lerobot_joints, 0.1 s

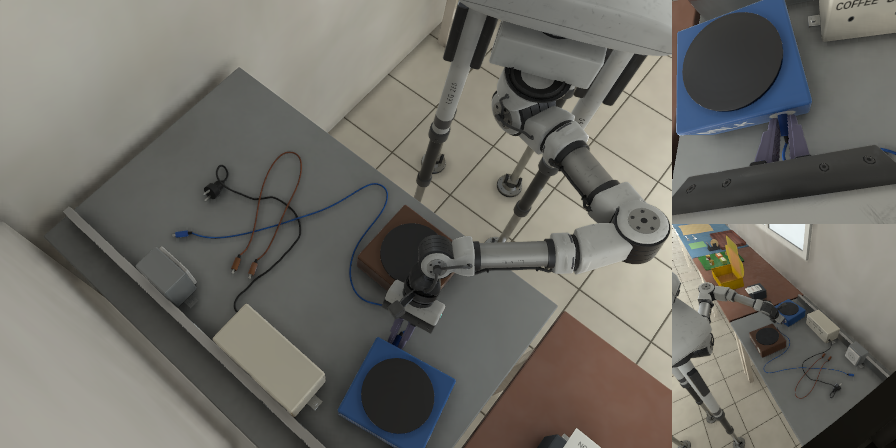R joints -49 101 93 122 117 68 -69, 772 -100 49, 58 -8 -81, -19 -98 -4, 12. Torso joints 529. Base. Camera 1054 -128 1247, -37 -14 -92, -34 94 -1
{"j1.pos": -49.2, "j2.pos": 100.9, "j3.pos": 93.0, "j4.pos": 121.6, "j5.pos": 116.5, "j6.pos": 68.2, "j7.pos": -69.3, "grip.pos": 11, "t1.pos": 529.0, "forward.pos": 0.0, "left.pos": 0.0, "turn_left.pos": 0.0}

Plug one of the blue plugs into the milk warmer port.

{"j1.pos": -50.0, "j2.pos": 99.6, "j3.pos": 92.8, "j4.pos": 121.1, "j5.pos": 117.5, "j6.pos": 66.3, "j7.pos": -69.2, "grip.pos": 0, "t1.pos": 529.0, "forward.pos": -0.1, "left.pos": 0.0, "turn_left.pos": 0.0}
